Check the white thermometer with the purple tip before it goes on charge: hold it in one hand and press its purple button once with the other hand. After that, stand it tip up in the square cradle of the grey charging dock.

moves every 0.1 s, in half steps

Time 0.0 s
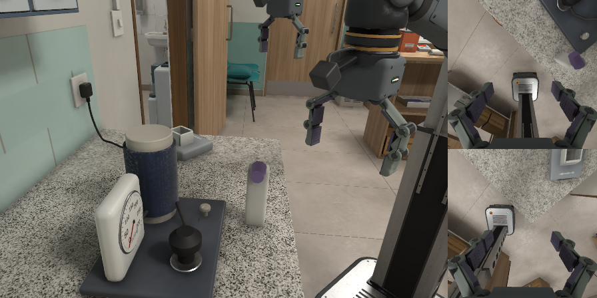C525 R536533462500600500436500577106e559452537 L545551354500600500436500577106e617511388

R503498502 L504498501
hold
R497496500499500502500
R488494499496500505500
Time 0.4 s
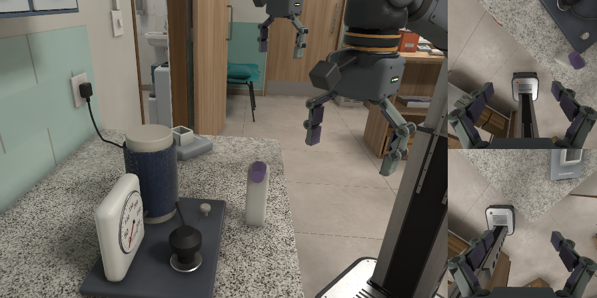C525 R536532462500600500436500577106e559452537 L545551354500600500436500577106e617511388

R474492498492502507500
R461492496490504507500
R448490496487504510500
R437490497486506512500
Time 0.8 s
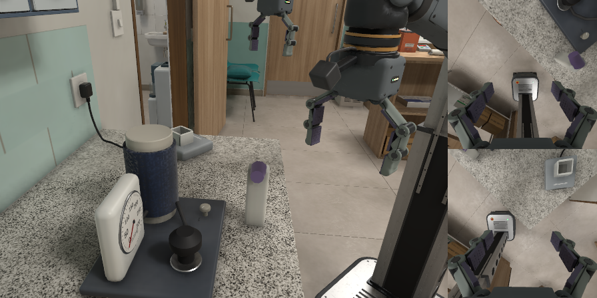C525 R528531461495600493437502578106e559458539 L545551354500600500436500577106e617511388

R430490497485508514500
R422492501484510515500e495584514
R415496503484512515500e496602509
R414504505484514515500e498622503
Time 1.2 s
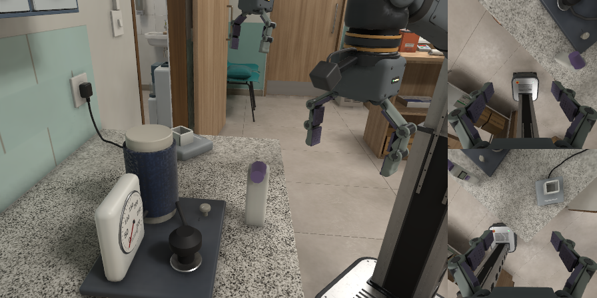C525 R513530461487598484442506581106e559473542 L545551354500600500436500577106e617512388

R413514509485516514500e496620489
R417526507486518509500
R425538503486518505500
R434550495489518502500
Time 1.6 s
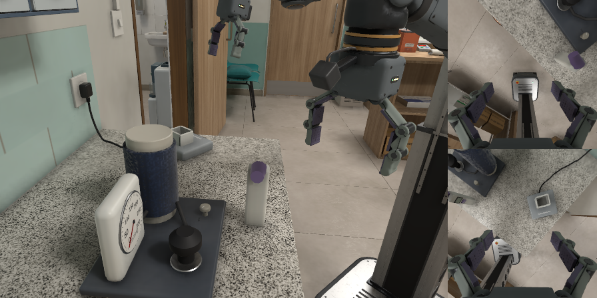C525 R500534462481596477449510585106e558494539 L545551354500600500436500577106e617511388

R445564486491516498500
R459574472494514495500
R472580454496506495500
R487580435499496494500
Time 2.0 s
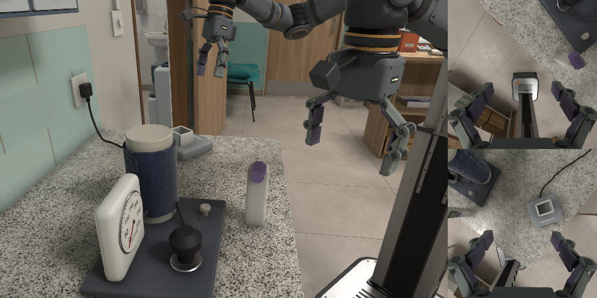C525 R490546458483595474456516588106e558516525 L545551354500600500436500577106e617511388

R498576416502484497500
R509570399505474496500
R521558383508466499500
R533544372510458500500
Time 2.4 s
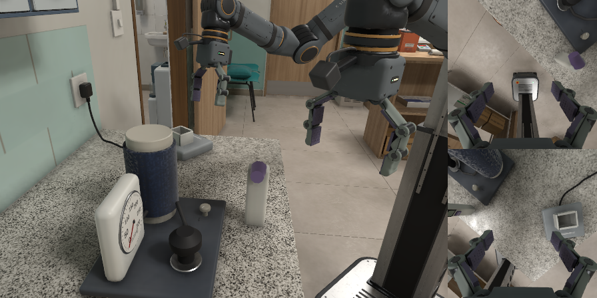C525 R491561439490596474443516581106e560530502 L545551354500600500436500577106e617512388

R544530365510452503500
R553518363510450503500
R561506366510450503500
R566496372512450501500
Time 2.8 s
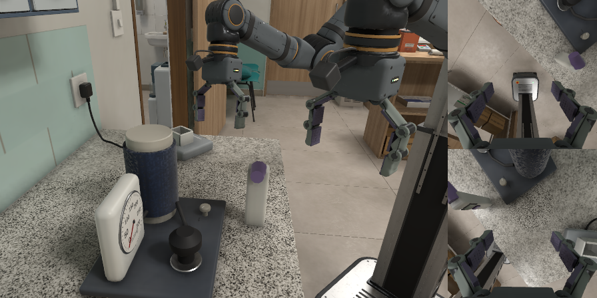C525 R498564418496597478424511564106e564533476 L545551354500600500436500577106e617512388

R568488383510452503500
R568482393509454502500
R564478408509460502500
R558476423506464502500
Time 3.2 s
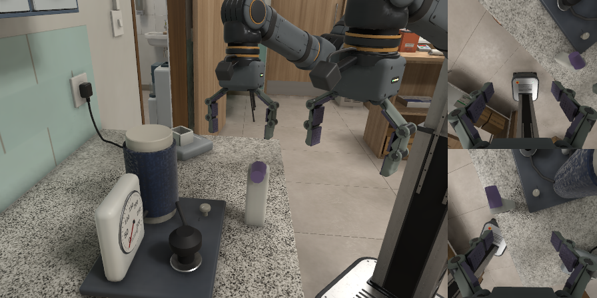C525 R510562397501599484408507538106e570530458 L545551354500600500436500577106e617511388

R549478439506472502500
R539482454504478501500
R527486468502484501500
R518492483
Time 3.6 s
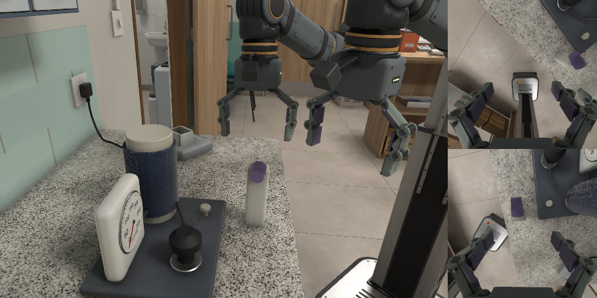C525 R517559389502599487403505525106e573527449 L545551354500600500436500577106e617511388

hold
R504496501500500500500
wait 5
R503496502
hold
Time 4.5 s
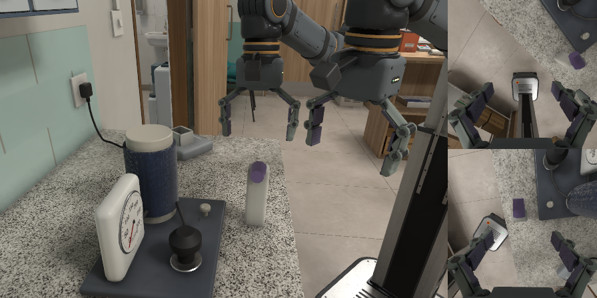C525 R517559389502599487403505525106e574527449 L545551354500600500436500577106e617511388

R504496501
R504496501
hold
hold
R504500481509494502472
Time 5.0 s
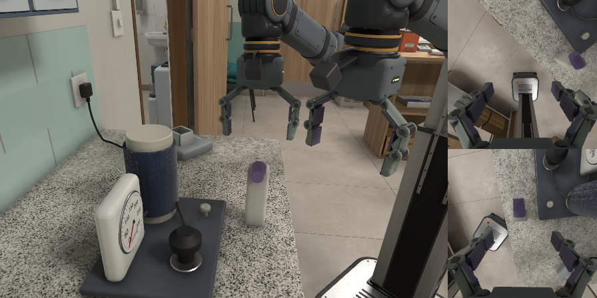C525 R517559389502599487403505525106e574527449 L545551354500600500436500577106e617511388

R506502462518490503500
R508502453522488504500
R507500460519490504500
R507498478512494504500
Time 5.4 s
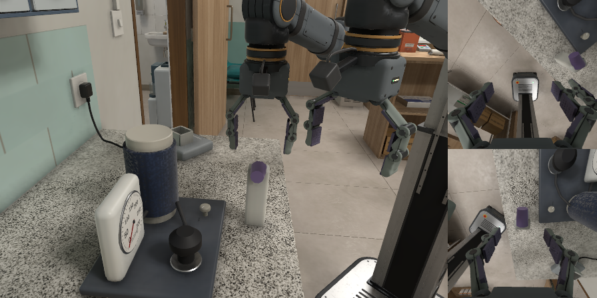C525 R518559381501600499402501519078e573518441 L545551353500600500436500577106e617511388

hold
hold
hold
hold
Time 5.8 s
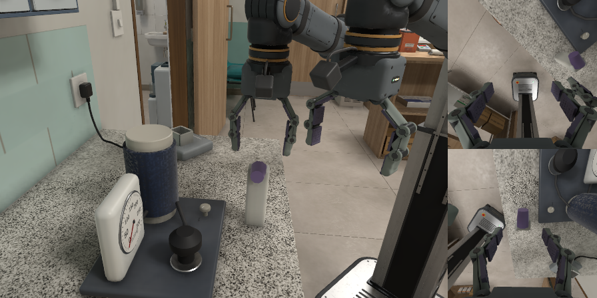C525 R518559381500600500402500518078e573517440 L545551354500600500436500577106e617512388

R502512501
R503532502500498500494 L503498500
R504562505
R502584507499498502500
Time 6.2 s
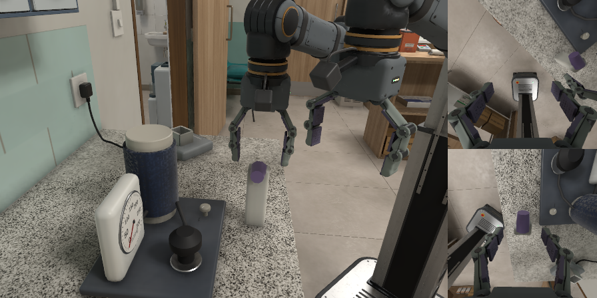C525 R518566381500600501402500517072e573518440 L545551353500600500436500577106e617511388

R502590507
R504584505
R503562502
R503540502
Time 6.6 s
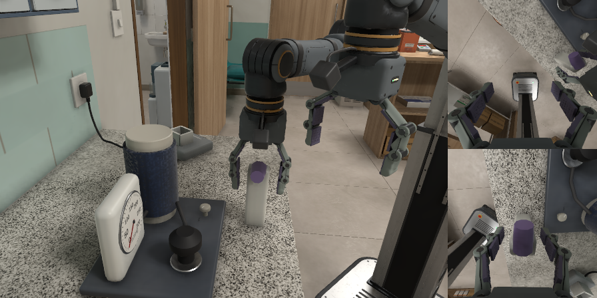C525 R518580382500600500401500517072e574520442 L545551354500600500436500577106e617511388

R503518502
hold
hold
R503498502500500500460
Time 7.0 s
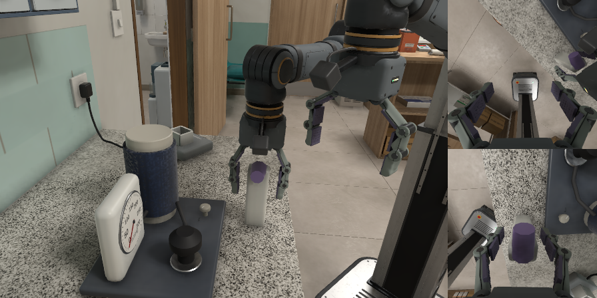C525 R518582382500600500401500517072e574520442 L545551354500600500436500577106e617511388

R502498501500500500460
R502498501500500500460
hold
R503498502500500500460
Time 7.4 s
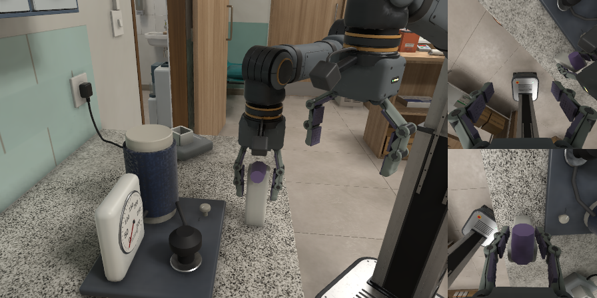C525 R518582381500600500401500517045e573520442 L545551354500600500436500577106e617511388

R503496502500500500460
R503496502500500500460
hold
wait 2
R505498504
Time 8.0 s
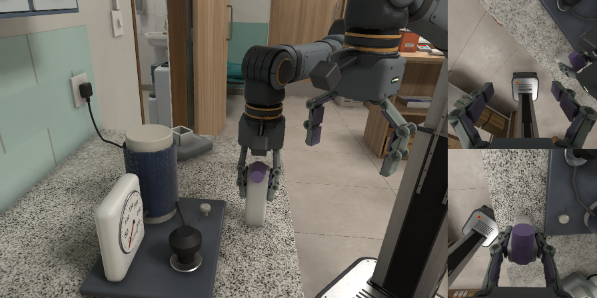C525 R518582382500600500401500517039e573519442 L545551354500600500436500577106e617511388

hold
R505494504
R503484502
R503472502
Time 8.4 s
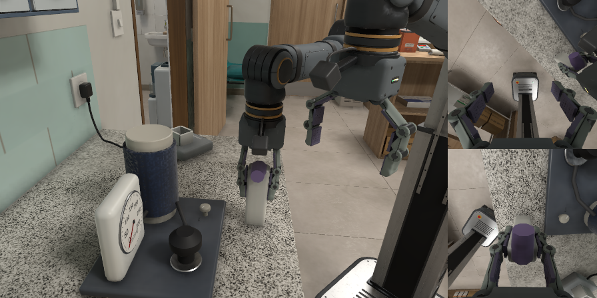C525 R518582382500600500402500517039e573520442 L545551354500600500436500577106e617511388

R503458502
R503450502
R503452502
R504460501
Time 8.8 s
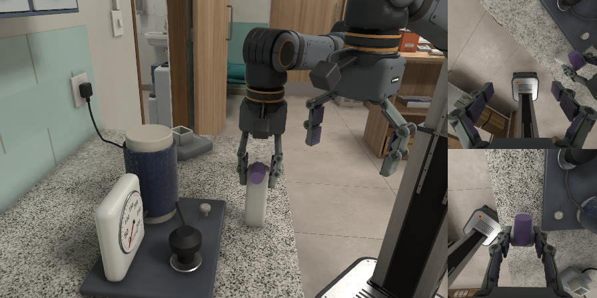C525 R518574382500600500402500517040e574520442 L545551354500600500436500577106e617511388

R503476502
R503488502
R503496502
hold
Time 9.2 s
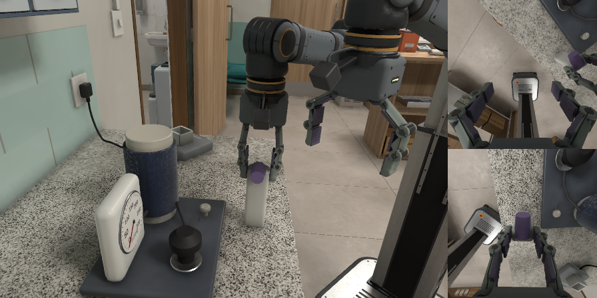C525 R518572382500600500401500517041e574520441 L545551354500600500436500577106e617511388

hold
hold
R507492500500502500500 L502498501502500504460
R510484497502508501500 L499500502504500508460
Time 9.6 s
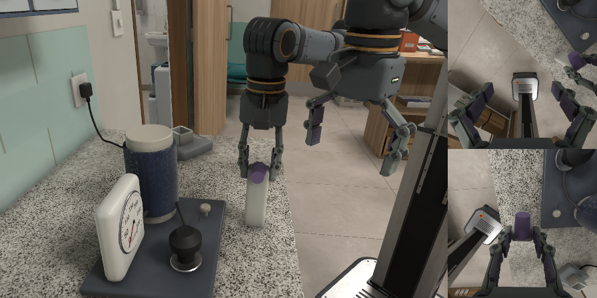C525 R518572382500600500402500517039e574520441 L545551354500600500436500577106e617512388

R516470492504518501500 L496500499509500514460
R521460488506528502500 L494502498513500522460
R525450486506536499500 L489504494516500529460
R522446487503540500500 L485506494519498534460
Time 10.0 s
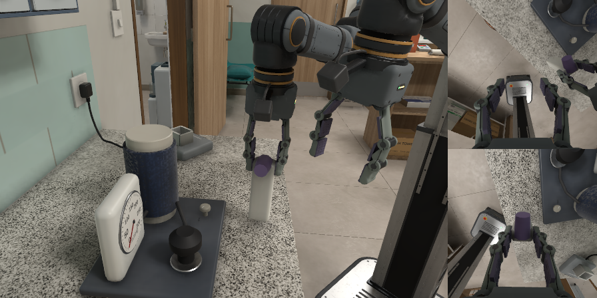C525 R521566380500600503405499531039e575518439 L543551353488599507437487576063e620515387

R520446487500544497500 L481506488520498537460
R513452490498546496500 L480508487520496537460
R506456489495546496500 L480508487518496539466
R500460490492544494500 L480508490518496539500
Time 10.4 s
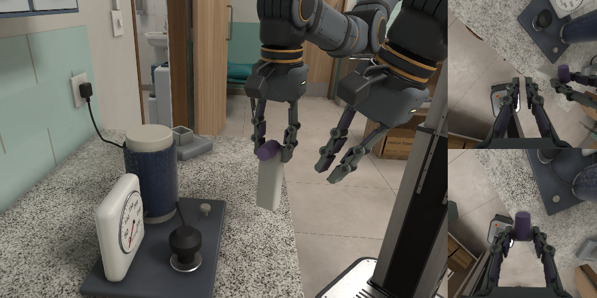C525 R523558377502600502417501556039e575515437 L539553351467593518440465572005e625521383

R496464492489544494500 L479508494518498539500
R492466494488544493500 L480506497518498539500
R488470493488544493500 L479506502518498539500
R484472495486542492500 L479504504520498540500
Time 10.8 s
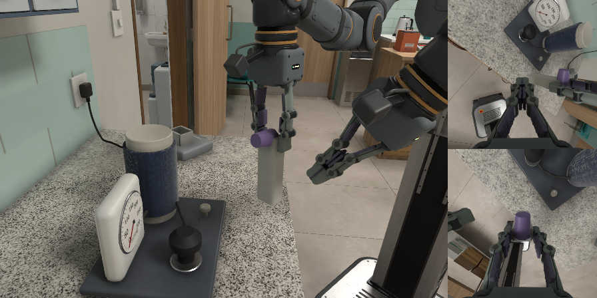C525 R521552375506600494435508576039e572513438 L535555350447580527450445567000e631526381

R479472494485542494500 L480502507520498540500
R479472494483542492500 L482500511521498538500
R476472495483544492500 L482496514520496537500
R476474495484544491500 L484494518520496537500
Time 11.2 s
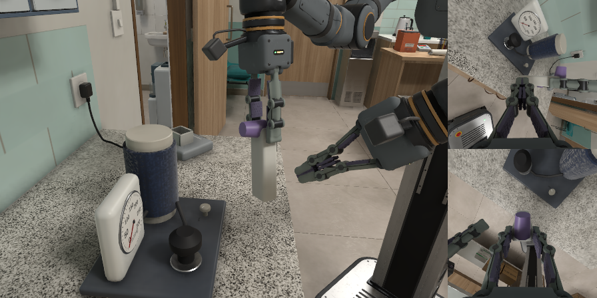C525 R517548374507598483457518589039e569512440 L531555351430562535464427558000e636531380

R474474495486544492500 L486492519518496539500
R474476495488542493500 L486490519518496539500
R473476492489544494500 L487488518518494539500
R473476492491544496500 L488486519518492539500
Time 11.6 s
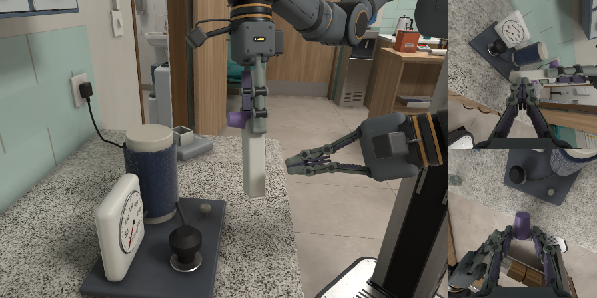C525 R512544373506596474483527595039e566511442 L528554354417541539481415549000e641535382

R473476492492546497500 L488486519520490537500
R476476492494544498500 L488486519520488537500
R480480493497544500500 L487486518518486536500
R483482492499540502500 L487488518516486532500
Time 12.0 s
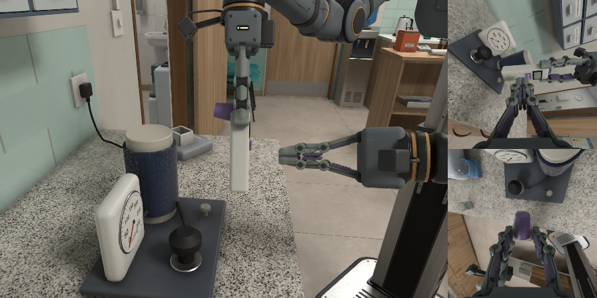C525 R508541371501595470506530595039e564509442 L526552357409520537496408539000e644538385

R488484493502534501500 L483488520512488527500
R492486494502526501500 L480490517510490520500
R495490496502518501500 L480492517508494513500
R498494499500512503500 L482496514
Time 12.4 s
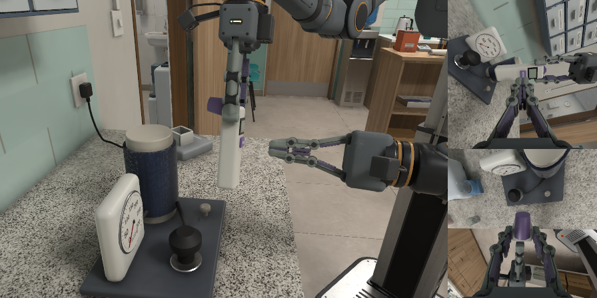C525 R505539369495596471525529592039e565507440 L522551359405503531508405532000e643539389

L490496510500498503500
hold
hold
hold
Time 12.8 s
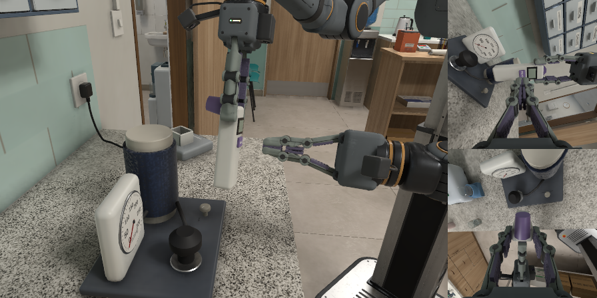C525 R505538369493596472528529591039e565508440 L520550361405501530509405531000e642538390

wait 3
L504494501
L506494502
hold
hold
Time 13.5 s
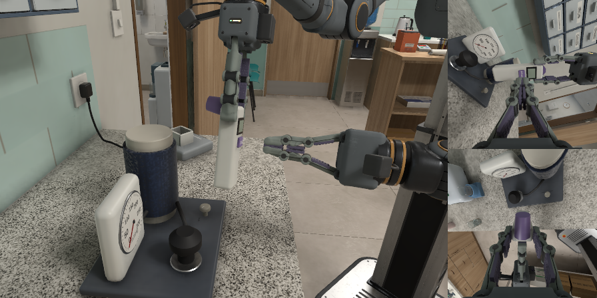C525 R505539369493596472528529591039e565508440 L521550361405501530509405531000e642539390

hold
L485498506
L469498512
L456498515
